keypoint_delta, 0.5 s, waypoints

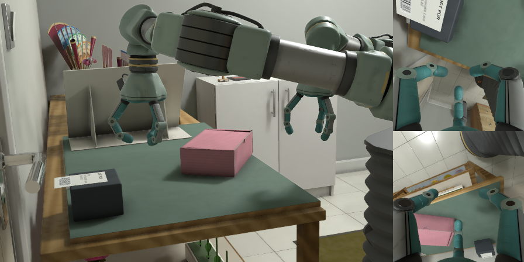R 279 297 1227, -11 99 -3, -57 -8 -82, 87, tips 0 -52 147, 45 25 146, -45 26 147. L -121 258 1017, -5 100 -3, 39 5 92, 44, tips 0 30 133, 26 -15 132, -26 -15 132. Base. Camera 439, -1 23 97, 100 4 0

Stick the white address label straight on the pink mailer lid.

R504501507501501501496498493t500499500i500500501m500500500 L504498507501501502498500494t500500500i500500501m500499501 B491556460
